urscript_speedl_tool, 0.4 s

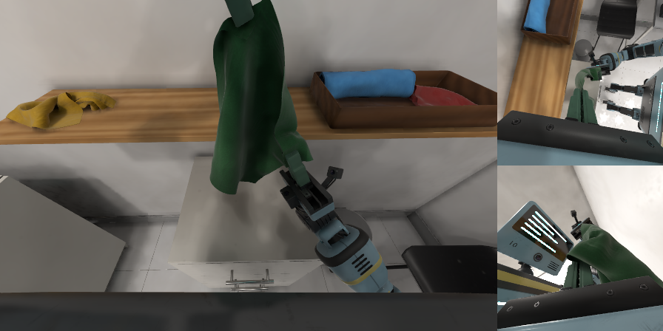R 71 197 191, -44 -90 5, -31 20 93, 2. L -9 21 235, 44 89 14, 0 16 -99, 2. Base. Head 0 49. Camera 1323, 0 75 66, 100 0 0

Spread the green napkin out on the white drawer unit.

speedl(in_tool([0.033, -0.016, -0.033, -0.15, -0.47, 0.36]), a=5) # right
rq_move(248) # right
speedl(in_tool([-0.020, 0.009, 0.031, -0.02, 0.01, 0.00]), a=5) # left
rq_move(247) # left
set_base([0.000, 0.000, 0.000])
set_head([0.00, 0.00])
